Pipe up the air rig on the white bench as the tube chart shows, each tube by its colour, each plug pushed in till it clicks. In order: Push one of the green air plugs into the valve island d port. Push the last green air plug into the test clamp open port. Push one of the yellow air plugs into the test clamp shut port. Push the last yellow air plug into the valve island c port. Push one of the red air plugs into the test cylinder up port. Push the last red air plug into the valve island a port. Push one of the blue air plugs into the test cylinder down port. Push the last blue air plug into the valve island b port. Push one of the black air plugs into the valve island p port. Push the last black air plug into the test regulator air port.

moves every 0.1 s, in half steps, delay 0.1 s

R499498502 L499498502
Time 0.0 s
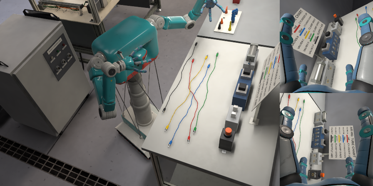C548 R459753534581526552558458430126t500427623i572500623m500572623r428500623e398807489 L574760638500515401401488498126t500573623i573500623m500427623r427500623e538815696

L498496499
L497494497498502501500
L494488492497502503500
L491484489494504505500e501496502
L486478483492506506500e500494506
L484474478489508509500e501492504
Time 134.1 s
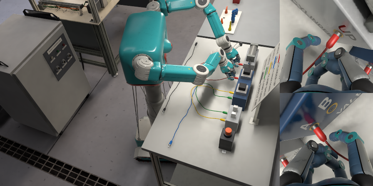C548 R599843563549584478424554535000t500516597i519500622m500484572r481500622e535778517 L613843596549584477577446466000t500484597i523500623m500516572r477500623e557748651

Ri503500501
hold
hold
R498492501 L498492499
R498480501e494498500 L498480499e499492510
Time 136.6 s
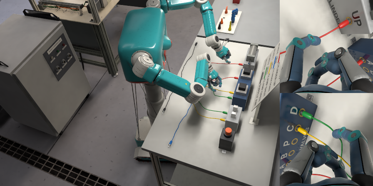C548 R563833531533584456451555568000t500516597i523500623m500484572r477500623e525781484 L595833599555584500584445500000t500484596i523500623m500516572r477500623e557747657

R422494426499534502500e493458441 L464494502500472500500
R422494426499534502500e490454443 L465496504500472500500
R420496425499534502500e488450442 L463496503500470500500
R422498426500534500500e487446446 L461496503500470500500
R420500425500536500500e484446449 L458498506500472500500
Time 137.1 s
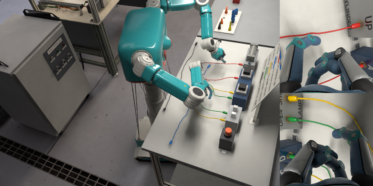C548 R542833511518583448474555579000t500516597i523500623m500484572r477500623e522769468 L586833600553584515581445523000t500484597i523500623m500516572r477500623e557749653

R420498427501536502500e480442450 L460498507500472500500
R422498428501534502500e477440453 L461500505500470500500
R425500425500534500500e465452450 L461502503500472500500
R425504423500536500500e447472442 L461506505500472500500
R425506423501536502500 L460508507500472500500
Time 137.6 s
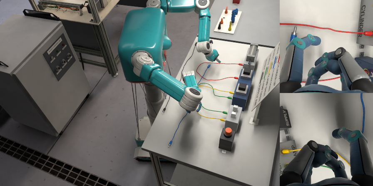C548 R521834490501584445501555584000t500516597i523500623m500484572r477500623e513756453 L576834601547584528572445543000t500484596i523500623m500516572r477500623e557754649

R427508423499534502500 L461512505500470500500
R427510423500532500500 L463514505500470500500
R425518429500532500500 L465516506500474500500
R427526438500530500500 L467518505501476498500
R434528450500524500500 L472522504500480500500
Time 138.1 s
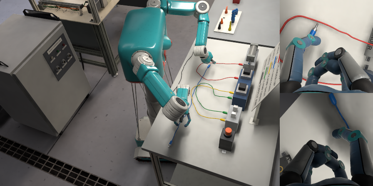C548 R500838470483584448527555579000t500516597i523500623m500484572r477500623e492752439 L565838603538584540558445561000t500484597i523500623m500516572r477500623e555761645

R445524460500518500500 L479520502500484500500
R461516471500514500500 L485516502498490499500
R474508482500508500500 L491510501500494500500
R488502492500504500500 L495504503500496500500
hold
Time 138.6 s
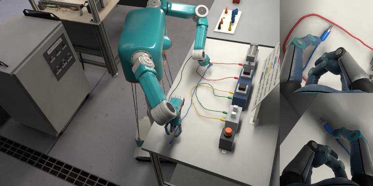C548 R489843462477584451537555575000t500516597i523500623m500484572r477500623e484751436 L561844604533584544550445567000t500484596i523500623m500516572r477500623e554766644

hold
hold
hold
hold
R500498500
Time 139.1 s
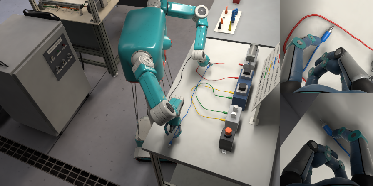C548 R489843462476584451537555575000t500516597i523500623m500484572r477500623e484751436 L561844604533584544550445567000t500484597i523500623m500516572r477500623e554766644

hold
hold
hold
R494508494 L504510507
R490522484500502500500 L512522516
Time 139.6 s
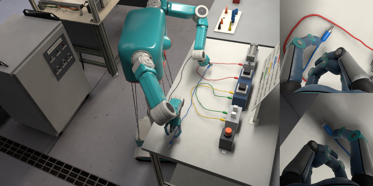C548 R489844461476584451537555575000t500516597i523500623m500484572r477500623e483752436 L561844604533584544550445567000t500484596i523500623m500516572r477500623e554766644

R488534478502504501500 L516534524500498500500
R486540477502504501500 L517542526
R489536482 L513538519
R495526490 L505526510
R497516497 L501516504
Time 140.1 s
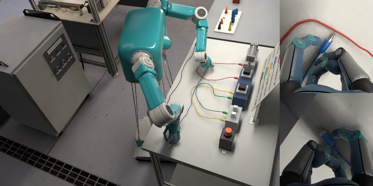C548 R486854456475584452539554574000t500516597i523500623m500483572r477500623e482756436 L565854609533584544549445568000t500484597i523500623m500516572r477500623e552771647

R498510499 L499510502
R498504499
Ri501500501r500500501 L498502499499500502500i501500500
Ri501500502 Li503500501
Ri502500503r500500502
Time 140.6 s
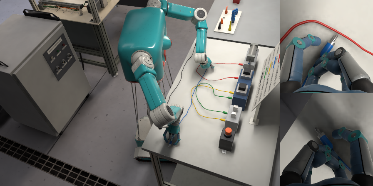C548 R486855456475584452539555574000t500516597i523500622m500484572r477500623e482757436 L565856610532584544550445567000t500484597i523500623m500516572r477500623e552772647

Li504500502r499500501
R499500498i503500503 L498498499
R499496498i505500502 L498494499i505500503r498500502
R499496496500498500500
Ri501500498r500500499 Li499500499r500500499
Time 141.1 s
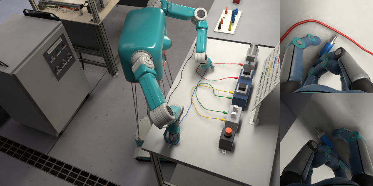C548 R486855456475584452539554575000t500516597i523500625m500483572r477500624e482756436 L565855610532584544550445567000t500484597i524500624m500516572r476500624e552771647

Ri502500498 Lr501500499
Ri502500498 Li496500497
Ri500500499 Li491500499r509500500
Ri499500500 Li492500501r508500501
Li492500501r508500501
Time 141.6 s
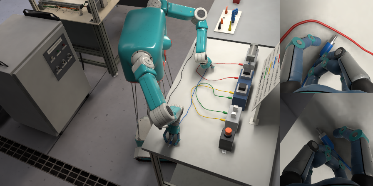C548 R486855456475584452538554575000t500516597i525500622m500484572r477500623e482756436 L565856610532584544550446567000t500484597i519500622m500516572r480500624e552771647

Li492500500r508500500
Li492500500r508500500
Li493500500r508500500
Li493500499r508500499
L499498502i490500498r509500498
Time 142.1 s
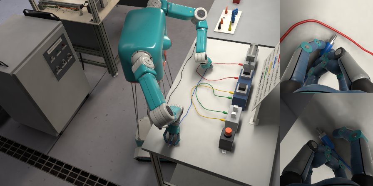C548 R486855456475584452538554575000t500516597i524500623m500483572r477500623e482756436 L565855609532584544550446568000t500484597i511500624m500516572r488500626e552771647

Li489500497r511500497
Li488500496
Li484500492
hold
Li486500492
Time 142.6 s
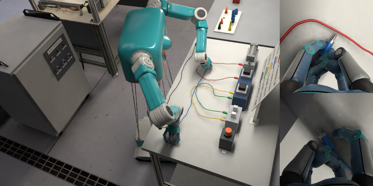C548 R486855456475584452538554575000t500516597i524500623m500484572r477500623e482756436 L565855609532584544550446568000t500484597i510500626m500516572r488500627e552771647

Ri491500501r509500500 Li487500493
Ri492500501r508500501 Li488500493
Ri492500501r508500501
Ri492500500r508500500
Ri492500500r508500500
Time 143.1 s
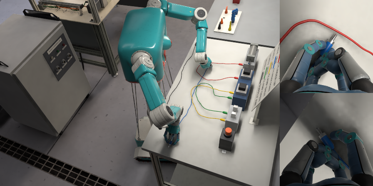C548 R486855456475584452538554575000t500516597i516500624m500483572r484500625e482756436 L565855609532584544550446568000t500484597i510500625m500516572r488500627e552771647

Ri491500499r508500500
Ri492500499r508500500
Ri489500497r510500498
Ri487500495r511500496
Rr510500496
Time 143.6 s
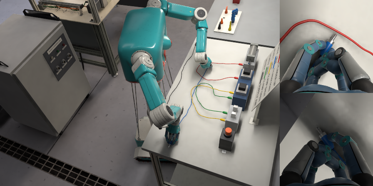C548 R486854456475584451538554575000t500516597i512500626m500484572r489500627e482756436 L565855609532584544550446568000t500484597i510500625m500516572r488500627e552771647

hold
hold
Li490500494r507500496
hold
hold
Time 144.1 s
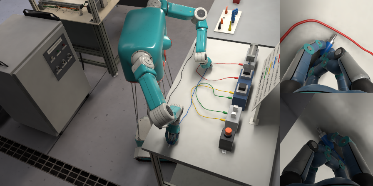C548 R486854456475584451538554575000t500516597i511500626m500483572r489500627e482756436 L565855609532584544550446568000t500484597i510500625m500516572r488500627e552771647

hold
Li491500495
hold
Lr507500496
hold
